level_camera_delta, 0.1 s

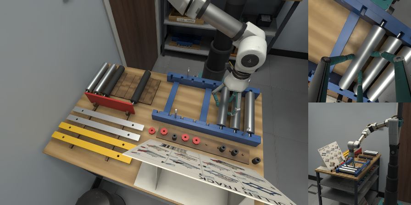R 274 640 407, 0 100 -1, 95 0 -32, 57, tips 0 -23 201, 35 22 200, -34 21 200. Base. Camera 683, -6 82 57, 100 7 0

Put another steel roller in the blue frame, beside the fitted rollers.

R500499500500500500485t500505497i500495499m501493499 B500500500
